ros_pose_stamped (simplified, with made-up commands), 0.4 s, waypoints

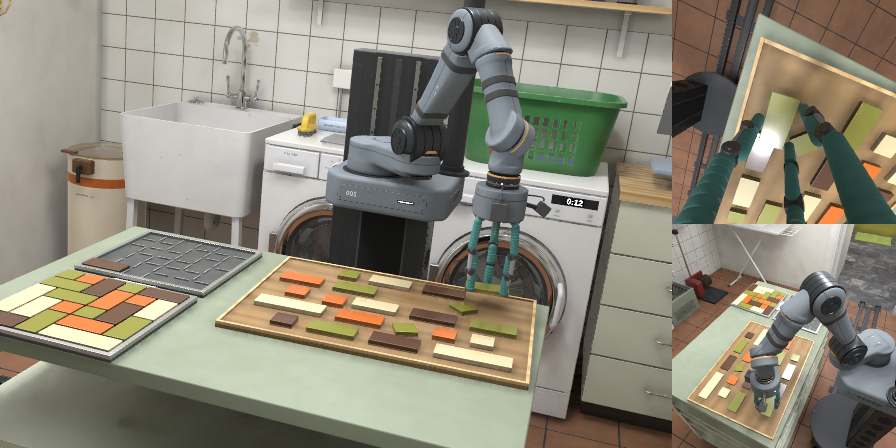R 372 334 56, 0 0 -100, 41 91 0, 58. Camera 1891 456 573, -92 -27 -27, -31 95 9
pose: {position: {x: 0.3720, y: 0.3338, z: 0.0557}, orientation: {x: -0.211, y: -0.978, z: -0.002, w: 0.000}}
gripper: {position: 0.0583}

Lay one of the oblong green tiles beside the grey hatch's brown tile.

pose: {position: {x: 0.4172, y: 0.1756, z: 0.0658}, orientation: {x: -0.038, y: -0.999, z: 0.001, w: 0.005}}
gripper: {position: 0.0487}
